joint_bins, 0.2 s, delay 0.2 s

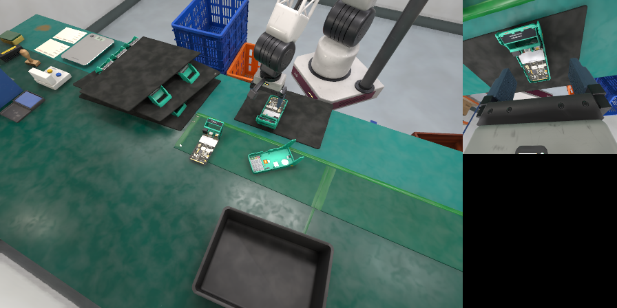R joints -27 -4 27 124 0 33 -17, 494 236 115, 0 0 -100, 69 -73 0, 94. Camera 810 777 740, -16 -49 -86, -95 33 -1

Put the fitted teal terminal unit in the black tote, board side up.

127 128 129 129 128 127 129 255
